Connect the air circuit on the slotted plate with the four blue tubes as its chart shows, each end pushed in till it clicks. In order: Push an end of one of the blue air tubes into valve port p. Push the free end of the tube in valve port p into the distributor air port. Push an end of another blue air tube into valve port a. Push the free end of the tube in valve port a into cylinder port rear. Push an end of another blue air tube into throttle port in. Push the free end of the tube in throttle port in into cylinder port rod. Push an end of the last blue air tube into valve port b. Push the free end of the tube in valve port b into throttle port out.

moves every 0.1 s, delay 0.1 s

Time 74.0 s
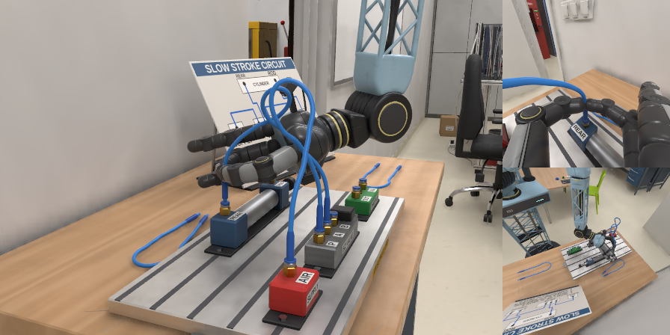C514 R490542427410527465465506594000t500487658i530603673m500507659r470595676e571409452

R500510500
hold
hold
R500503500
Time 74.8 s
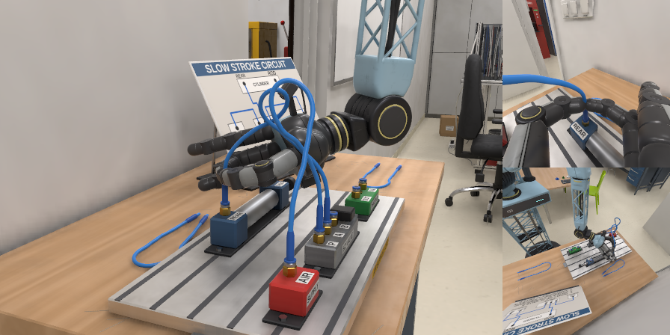C514 R490543426410527465465506594000t500487658i530603673m500507659r470595676e570410451

hold
R500498500t500515490
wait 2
R500501500
R500504500i500506496
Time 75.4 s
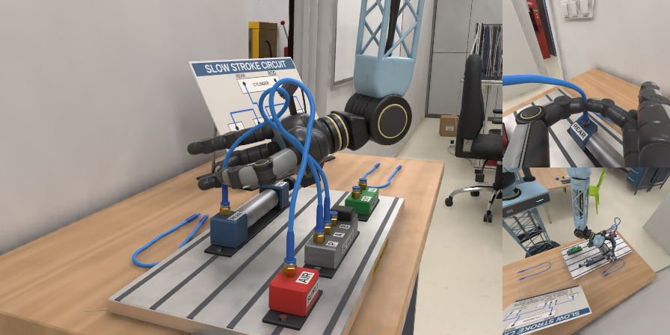C514 R490543426410527465465506594000t500487658i530603673m500507659r470595676e571410451

R500503500500500500500t500510493m500485490r500508496
Rt500500498i500512491m500499497r500517491
Rt500493501i500519486m500509501r500521488
R501502501t500492501m500511501r500516489
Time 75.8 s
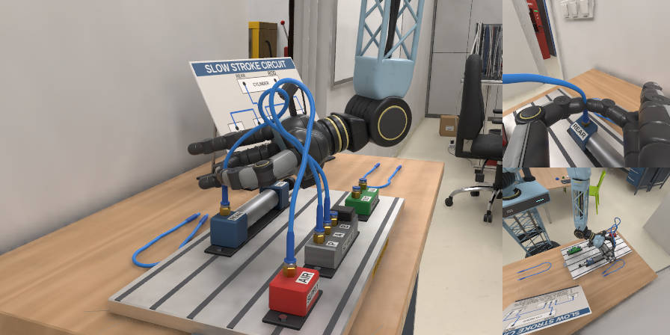C514 R490543426410526465465506594000t500487657i530606672m500508659r470603673e570411451

Rt500493500m500510501r500511491
R502499501t500496500i500508493m500505501r500510492
R507498503t500499500m500501501
R515497506i500503497m500499500
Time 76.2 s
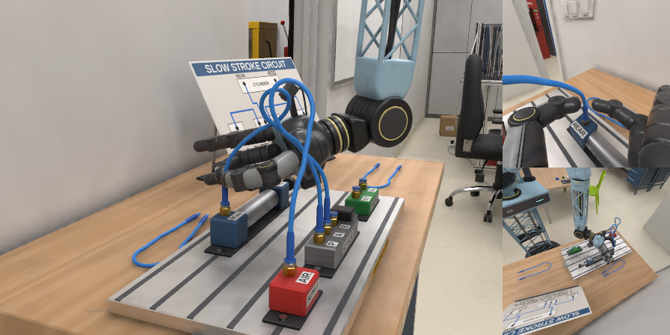C514 R491543427410526465465506594017t500479658i530623659m500519660r470623659e570411451

R523496512t500501500
R530495518e502493504
R536497528503500498500i500503497e504489504
R538499535507501495500t500498500m500502500e508483505
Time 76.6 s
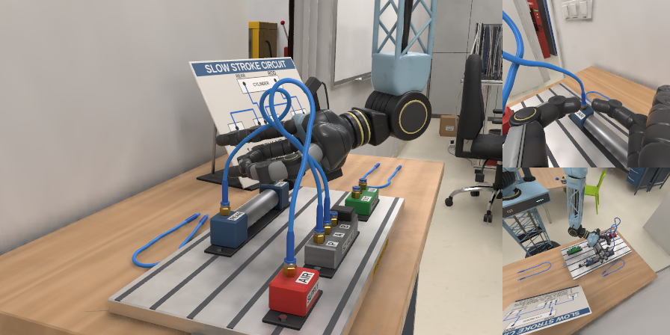C514 R502542433410527465465505594016t500480658i530622660m500519660r470625657e571408453

R531499536513503490500t500494500m500505500e517471503
R522498533518503486500t500494500m500506500e528460499
R508496531521502484500
R496496531522502483500
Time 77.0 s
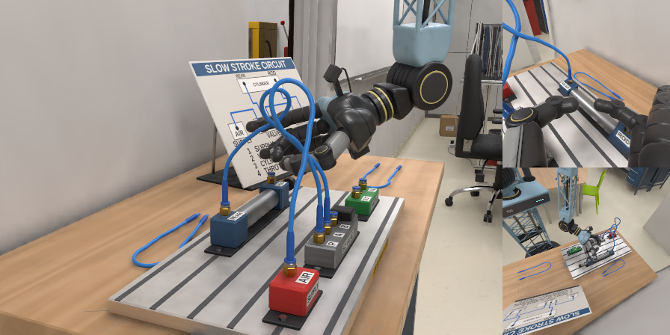C514 R514542447415546475468491594025t500475658i530622659m500523660r470625657e578397454

R484496528521500483500
R478495522520499483500
R473495517519497483500
R470495512518495482500
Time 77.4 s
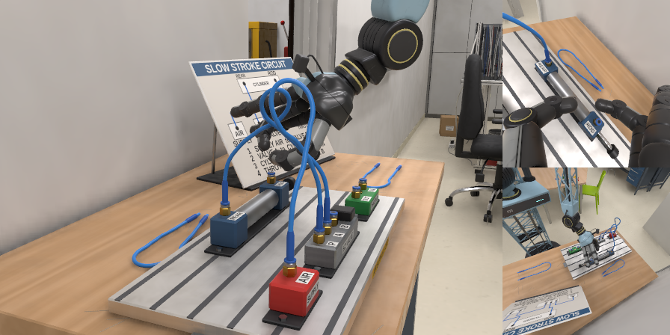C514 R507541458428569491463472588028t500474658i530622659m500525660r470625657e588384454

R467495508517494482500
R466496502516492482500
R465498498514490481500
R464499494512487480500
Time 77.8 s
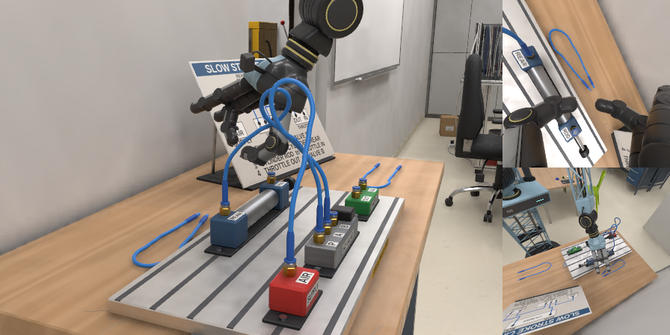C514 R494540461448586503445465576028t500474658i530622659m500525660r470625657e590382454

R465501493510485479500
R469504492507483479500e466526536
R470508493503482480500e463534536
R470515496500482482500
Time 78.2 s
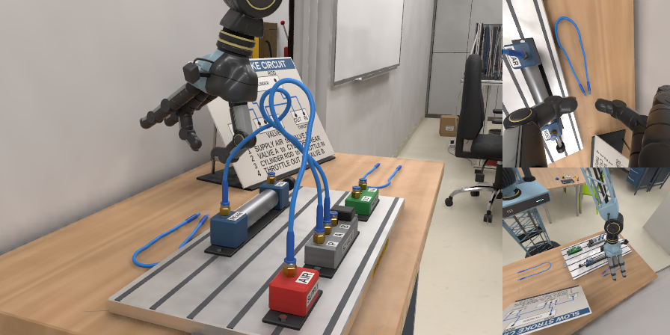C514 R480541457474596506421475556028t500474658i530622659m500525660r470625657e579389466

R471522499499483484500
R476535501498488489500
R482544502498494494500
R490543502499498498500
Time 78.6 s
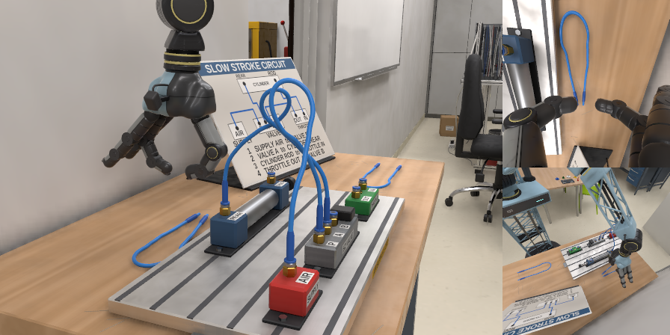C514 R470550457493600503408492539028t500474658i530622659m500525660r470625657e564409477

R496536500
R500525500
R501516500
hold
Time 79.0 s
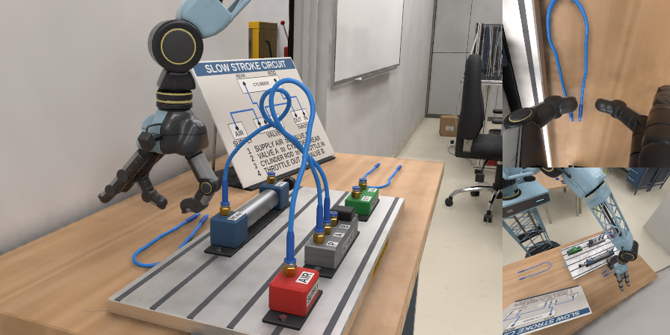C514 R468566458495600502407495537028t500474658i530622659m500525660r470625657e558423477

R501502500
hold
hold
hold
Rt500504500i500502498m500498500
